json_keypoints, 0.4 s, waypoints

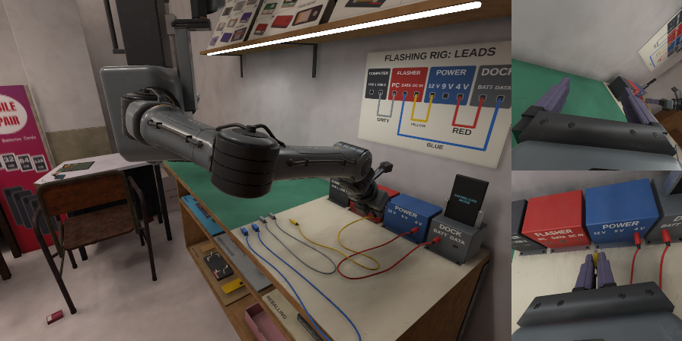R 659 -236 80, 58 38 -72, 55 -84 -1, 10. L 411 258 104, 98 -19 -7, -13 -87 47, 94. Base. Camera 255 -880 478, 6 93 -36, 100 -8 -3
{"right": {"points": [590.2, -281.8, 166.5, 651.0, -223.6, 79.6, 667.5, -249.0, 79.5]}, "left": {"points": [293.2, 280.3, 112.8, 403.4, 208.4, 131.3, 418.2, 307.7, 77.2]}, "base": [0.0, 0.0, 0.000]}

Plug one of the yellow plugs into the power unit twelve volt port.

{"right": {"points": [605.3, -273.9, 141.7, 673.0, -225.2, 54.9, 682.5, -242.8, 54.8]}, "left": {"points": [293.0, 280.4, 112.9, 403.2, 208.5, 131.3, 418.0, 307.8, 77.2]}}
